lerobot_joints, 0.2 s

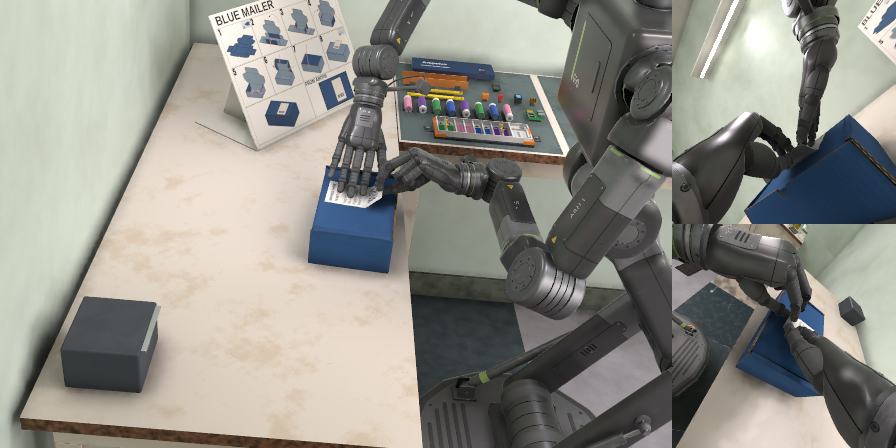R joints 99 39 -130 102 -65 24 141, 419 -112 881, 0 -4 -100, 18 98 -4, 31, tips 55 104 74, 27 144 96, 5 156 98, -17 144 99, -40 124 84. L joints 25 13 -85 106 -70 -95 77, 390 -7 920, 82 20 -53, -55 3 -84, 0, tips 15 -40 124, 24 -51 125, 7 -53 125, -10 -43 55, -22 -42 51. Torso joints 344. Base. Camera 549 1309 1694, -5 -83 -55, -100 0 9
{"right_j1.pos": 99.3, "right_j2.pos": 38.8, "right_j3.pos": -129.7, "right_j4.pos": 102.3, "right_j5.pos": -65.0, "right_j6.pos": 23.7, "right_j7.pos": 141.1, "right_grip.pos": 32, "right_thumb_x.pos": 55.1, "right_thumb_y.pos": 103.9, "right_thumb_z.pos": 73.8, "right_index_x.pos": 26.7, "right_index_y.pos": 143.7, "right_index_z.pos": 96.5, "right_middle_x.pos": 4.8, "right_middle_y.pos": 156.1, "right_middle_z.pos": 98.3, "right_ring_x.pos": -16.6, "right_ring_y.pos": 144.0, "right_ring_z.pos": 98.9, "right_little_x.pos": -40.1, "right_little_y.pos": 124.2, "right_little_z.pos": 83.8, "left_j1.pos": 24.8, "left_j2.pos": 12.7, "left_j3.pos": -85.4, "left_j4.pos": 105.9, "left_j5.pos": -69.8, "left_j6.pos": -94.7, "left_j7.pos": 77.2, "left_grip.pos": 0, "left_thumb_x.pos": 14.7, "left_thumb_y.pos": -40.5, "left_thumb_z.pos": 124.1, "left_index_x.pos": 23.7, "left_index_y.pos": -51.1, "left_index_z.pos": 124.5, "left_middle_x.pos": 6.5, "left_middle_y.pos": -52.9, "left_middle_z.pos": 125.0, "left_ring_x.pos": -9.8, "left_ring_y.pos": -42.8, "left_ring_z.pos": 55.5, "left_little_x.pos": -21.8, "left_little_y.pos": -41.9, "left_little_z.pos": 50.7, "t1.pos": 343.5, "forward.pos": 0.0, "left.pos": 0.0, "turn_left.pos": 0.0}

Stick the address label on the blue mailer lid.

{"right_j1.pos": 98.4, "right_j2.pos": 37.4, "right_j3.pos": -130.6, "right_j4.pos": 101.1, "right_j5.pos": -65.5, "right_j6.pos": 23.7, "right_j7.pos": 141.8, "right_grip.pos": 32, "right_thumb_x.pos": 58.1, "right_thumb_y.pos": 102.8, "right_thumb_z.pos": 73.9, "right_index_x.pos": 26.7, "right_index_y.pos": 142.7, "right_index_z.pos": 96.9, "right_middle_x.pos": 4.6, "right_middle_y.pos": 153.3, "right_middle_z.pos": 101.9, "right_ring_x.pos": -17.2, "right_ring_y.pos": 145.0, "right_ring_z.pos": 97.2, "right_little_x.pos": -40.5, "right_little_y.pos": 124.1, "right_little_z.pos": 84.5, "left_j1.pos": 24.9, "left_j2.pos": 12.7, "left_j3.pos": -85.3, "left_j4.pos": 106.1, "left_j5.pos": -69.8, "left_j6.pos": -94.7, "left_j7.pos": 77.1, "left_grip.pos": 0, "left_thumb_x.pos": 16.7, "left_thumb_y.pos": -53.0, "left_thumb_z.pos": 119.6, "left_index_x.pos": 22.6, "left_index_y.pos": -46.8, "left_index_z.pos": 122.8, "left_middle_x.pos": 5.8, "left_middle_y.pos": -48.3, "left_middle_z.pos": 123.0, "left_ring_x.pos": -9.9, "left_ring_y.pos": -43.1, "left_ring_z.pos": 55.1, "left_little_x.pos": -21.1, "left_little_y.pos": -41.1, "left_little_z.pos": 51.4, "t1.pos": 343.1, "forward.pos": 0.1, "left.pos": 0.1, "turn_left.pos": 0.0}
